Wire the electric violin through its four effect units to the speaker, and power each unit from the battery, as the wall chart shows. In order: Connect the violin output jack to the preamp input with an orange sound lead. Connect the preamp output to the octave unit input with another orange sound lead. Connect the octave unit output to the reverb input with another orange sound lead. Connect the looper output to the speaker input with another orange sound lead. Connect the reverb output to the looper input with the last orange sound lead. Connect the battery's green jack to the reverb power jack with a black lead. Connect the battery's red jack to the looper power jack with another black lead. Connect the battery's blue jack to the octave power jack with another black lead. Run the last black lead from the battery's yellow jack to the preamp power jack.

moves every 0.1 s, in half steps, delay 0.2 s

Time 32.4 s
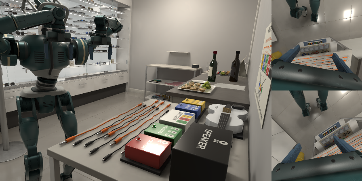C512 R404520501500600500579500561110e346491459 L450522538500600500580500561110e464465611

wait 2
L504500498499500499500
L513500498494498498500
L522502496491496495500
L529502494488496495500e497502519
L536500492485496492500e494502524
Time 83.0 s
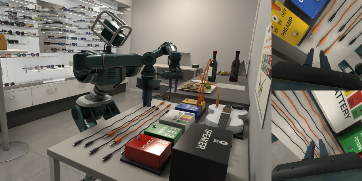C512 R517568463499600497565498424016e442521468 L562568545502600501401502513021e563500619

R425506431479482521500 L470508516527522494500
R425508431480480520500 L470508516527520494500
R428508433480482520500 L473508516528520493500
R438518443481484518500 L477516514527520494500
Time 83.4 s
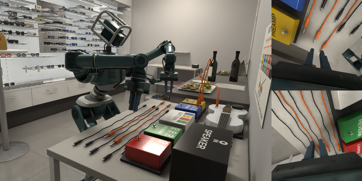C512 R500570448486597481575498434016e433520467 L556570549509598520404502529021e560498611

R451528456483484517500 L478528513524518494500
R463540470484486512500 L482540511519514493500
R475546480486490509500 L486548509515514492500
R484538488490494505500 L492540506511510494500
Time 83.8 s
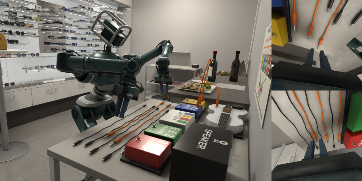C512 R487574436477591466583500445016e425522466 L551573552518591537409500542021e557498602

R490524494495494503500 L496528504508506497500
R493512496 L499514501
R499506499499500501500
L499502499
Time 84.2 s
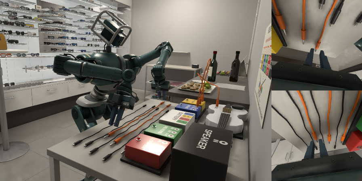C512 R483581433476587458587500450016e422525465 L549581554525587543413500549021e556501595

hold
hold
R500500500 L500500500
hold
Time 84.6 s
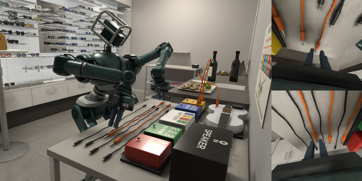C512 R483582433475587457587500450016e422525465 L549582554525587543413500549021e556502595

hold
R499506499 L501506501500502500500
R498514496500498500500 L500514503
R498522496 L500522503
R499526499 L501526501
R499524499 L501522501500502500500
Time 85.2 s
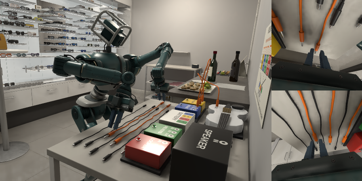C512 R482584432475587457587500451016e422525465 L549584554525587543414500550021e556502595

R501516499 L500516500
R505508497 L500508500
R508504497 L500504500
R504506498 L500504500
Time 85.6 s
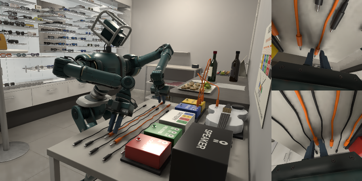C512 R482588432475587457587500451016e422527465 L549589554525587543414500551021e557505594

R497508500 L500508500
R496508502 L500508500
R497510500 L500508500
Le496498496
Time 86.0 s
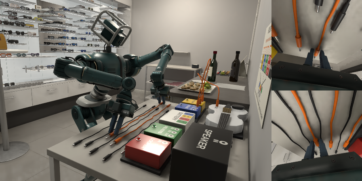C512 R483589432476587457587500451016e423528465 L549590555525587543414500551021e557505593

Re501494501
hold
R497508500501500501484 L500504500500500500480
hold
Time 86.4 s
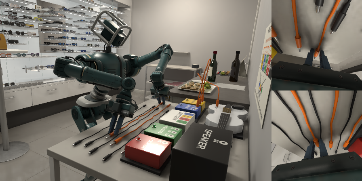C512 R483590432476587456587499451016e423527465 L549590555526587543414500551021e556505593

R496508502
hold
hold
hold
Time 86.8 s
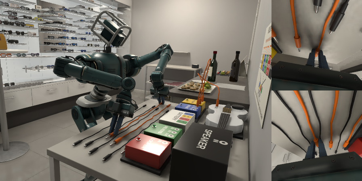C512 R483590432476587456587499451012e423527465 L549590555526587543414500551012e556505593

R496498502 L501496499
R496488502 L503486497
R499470501503504500500 L500470497497498500500
R503454500504508496500 L501456496496494502500
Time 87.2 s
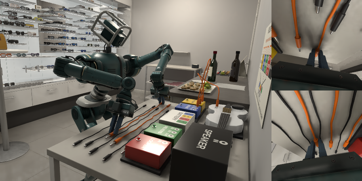C512 R483589432476587456587500451012e423527465 L549590554526587543414500551012e556505593

R506450500508514491500 L502452491489490503500
R507456498513520488500 L505456488485484505500
R508460499516524485500 L506458487481480507500
R508460499515526484500 L509458484478478507500
